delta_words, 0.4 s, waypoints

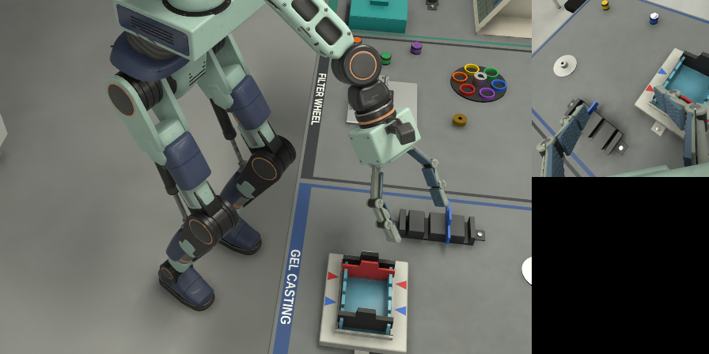R 253 943 785, 40 79 -46, -76 -1 -66, 108. Base. Camera 1850, 0 73 68, 100 0 0

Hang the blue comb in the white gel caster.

R right 46 down 1 away 38 ccw 27
